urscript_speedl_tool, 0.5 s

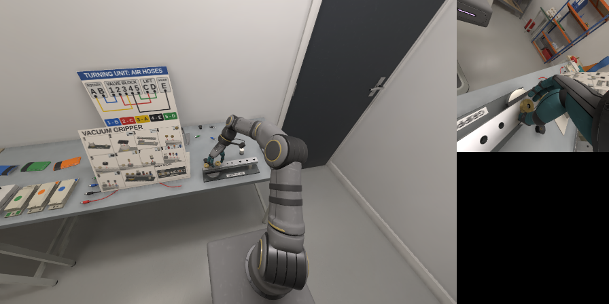R -55 581 482, 0 100 1, -85 0 -53, 36, tips 13 15 105, 18 63 106, 4 63 105. Base. Camera 1518, 0 72 69, 100 0 0

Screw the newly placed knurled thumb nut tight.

speedl(in_tool([0.000, -0.001, 0.002, 0.01, 0.01, -0.33]), a=5)
rq_move(189)
set_thumb([0.000, 0.006, 0.000])
set_index([0.000, -0.020, 0.000])
set_middle([0.000, -0.017, 0.000])
set_base([0.000, 0.000, 0.000])
